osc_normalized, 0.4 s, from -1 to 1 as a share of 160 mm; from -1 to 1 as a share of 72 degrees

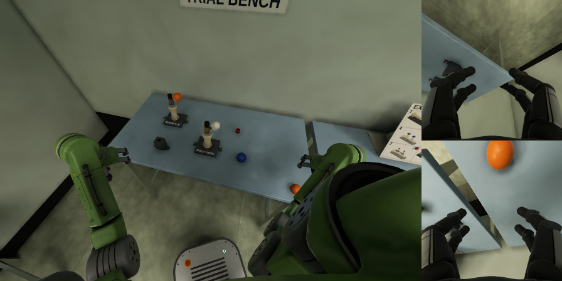R 312 -568 920, 24 -29 -93, 76 64 0, 90, tips 18 -53 147, 18 53 147, -18 53 147, -18 -53 147. L 533 279 1000, 42 7 -91, -17 99 -1, 59, tips 18 38 147, 18 -37 147, -18 -38 147, -18 38 146. Base. Head -15 52. Camera 105 -18 1571, 60 -16 -79, -26 -97 0

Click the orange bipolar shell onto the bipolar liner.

[-0.003, 0.003, 0.002, -0.002, -0.001, 0.000, -0.43, 0.000, 0.000, 0.000, 0.000, 0.000, 0.000, 0.000, 0.000, 0.000, 0.000, 0.000, 0.000, -0.003, 0.002, 0.001, -0.002, -0.001, 0.000, 0.06, 0.000, 0.000, 0.000, 0.000, 0.000, 0.000, 0.000, 0.000, 0.000, 0.000, 0.000, 0.000, -0.199, 0.411, 0.001, 0.000, 0.000]
